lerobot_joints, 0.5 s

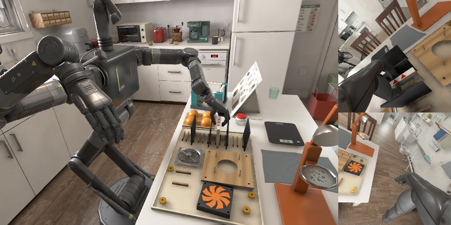R joints 90 108 -50 129 90 -92 41, 276 -457 1159, 0 0 -100, 94 -35 0, 96, tips 15 -12 123, 21 106 124, 4 106 125, -13 107 122, -28 104 102. L joints 83 35 -101 104 41 -70 85, 517 120 872, 0 1 -100, -100 -7 0, 26, tips 15 -26 124, 24 -67 125, 6 -67 125, -10 -41 66, -21 -39 60. Torso joints 305. Base. Camera 600 -840 1452, -31 83 -47, 95 32 -6
{"right_j1.pos": 90.2, "right_j2.pos": 107.6, "right_j3.pos": -49.6, "right_j4.pos": 128.5, "right_j5.pos": 90.1, "right_j6.pos": -92.2, "right_j7.pos": 40.7, "right_grip.pos": 100, "right_thumb_x.pos": 14.9, "right_thumb_y.pos": -12.0, "right_thumb_z.pos": 123.1, "right_index_x.pos": 21.1, "right_index_y.pos": 105.6, "right_index_z.pos": 124.2, "right_middle_x.pos": 4.0, "right_middle_y.pos": 106.3, "right_middle_z.pos": 125.3, "right_ring_x.pos": -12.5, "right_ring_y.pos": 106.7, "right_ring_z.pos": 121.6, "right_little_x.pos": -28.1, "right_little_y.pos": 104.4, "right_little_z.pos": 102.2, "left_j1.pos": 83.3, "left_j2.pos": 35.5, "left_j3.pos": -100.6, "left_j4.pos": 103.6, "left_j5.pos": 41.4, "left_j6.pos": -70.0, "left_j7.pos": 85.2, "left_grip.pos": 27, "left_thumb_x.pos": 15.2, "left_thumb_y.pos": -26.4, "left_thumb_z.pos": 124.1, "left_index_x.pos": 23.7, "left_index_y.pos": -67.0, "left_index_z.pos": 125.1, "left_middle_x.pos": 6.2, "left_middle_y.pos": -67.3, "left_middle_z.pos": 125.3, "left_ring_x.pos": -9.7, "left_ring_y.pos": -40.6, "left_ring_z.pos": 66.3, "left_little_x.pos": -21.4, "left_little_y.pos": -38.6, "left_little_z.pos": 59.7, "t1.pos": 305.1, "forward.pos": 0.0, "left.pos": 0.0, "turn_left.pos": 0.0}

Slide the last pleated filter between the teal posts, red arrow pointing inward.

{"right_j1.pos": 90.2, "right_j2.pos": 107.7, "right_j3.pos": -49.7, "right_j4.pos": 128.5, "right_j5.pos": 90.1, "right_j6.pos": -92.2, "right_j7.pos": 40.7, "right_grip.pos": 100, "right_thumb_x.pos": 14.9, "right_thumb_y.pos": -12.0, "right_thumb_z.pos": 123.1, "right_index_x.pos": 21.1, "right_index_y.pos": 105.6, "right_index_z.pos": 124.3, "right_middle_x.pos": 3.9, "right_middle_y.pos": 106.3, "right_middle_z.pos": 125.3, "right_ring_x.pos": -12.6, "right_ring_y.pos": 106.7, "right_ring_z.pos": 121.6, "right_little_x.pos": -28.1, "right_little_y.pos": 104.3, "right_little_z.pos": 102.2, "left_j1.pos": 83.3, "left_j2.pos": 35.5, "left_j3.pos": -100.6, "left_j4.pos": 103.7, "left_j5.pos": 41.4, "left_j6.pos": -70.0, "left_j7.pos": 85.2, "left_grip.pos": 11, "left_thumb_x.pos": 15.3, "left_thumb_y.pos": -33.1, "left_thumb_z.pos": 124.1, "left_index_x.pos": 23.7, "left_index_y.pos": -59.2, "left_index_z.pos": 125.1, "left_middle_x.pos": 6.1, "left_middle_y.pos": -57.5, "left_middle_z.pos": 125.4, "left_ring_x.pos": -9.8, "left_ring_y.pos": -40.6, "left_ring_z.pos": 66.4, "left_little_x.pos": -21.0, "left_little_y.pos": -39.1, "left_little_z.pos": 59.3, "t1.pos": 305.1, "forward.pos": -0.1, "left.pos": 0.1, "turn_left.pos": 0.0}
